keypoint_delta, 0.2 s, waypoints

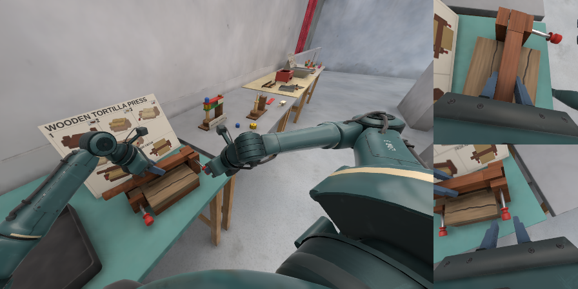R -14 367 359, -43 77 47, 73 0 68, 32. L -214 389 373, 41 83 38, 67 1 -74, 34. Base. Head -31 37. Camera 495, 0 60 80, 100 0 0

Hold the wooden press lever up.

R500500500500500500500500500 L500474500493500508507500492 B500500500
